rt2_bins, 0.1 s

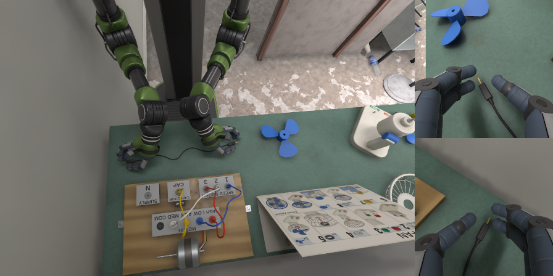R 526 -236 55, 22 -75 -63, -80 -50 32, 20, tips 0 -19 145, 12 18 147, -12 18 147. L 496 171 54, 8 77 -64, 87 -36 -32, 21, tips 0 19 146, 12 -18 146, -12 -19 146. Base. Camera 718 -8 776, -33 10 -94, 13 99 6

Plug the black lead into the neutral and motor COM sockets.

0 127 127 127 126 129 129 214 128 128 128 128 128 128 128 128 128 127 128 128 129 130 128 214 128 128 128 128 128 128 128 128 128 128 128 128
